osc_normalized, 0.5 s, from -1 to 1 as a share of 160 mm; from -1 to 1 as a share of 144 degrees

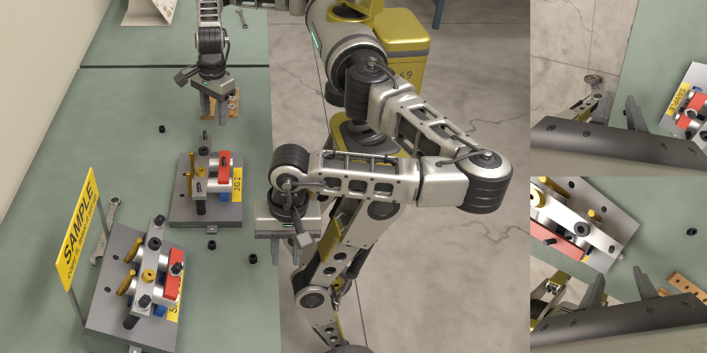R 346 -69 139, 1 0 -100, 66 -75 1, 50. L 240 450 173, 0 0 -100, 100 -10 0, 26. Base. Camera 355 1099 924, -9 -76 -65, -99 12 0

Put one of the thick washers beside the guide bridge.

[-0.172, -0.713, -0.159, 0.000, 0.000, 0.148, 0.10, 0.000, 0.000, 0.000, 0.000, 0.000, 0.000, 0.53, 0.000, 0.000, 0.000]
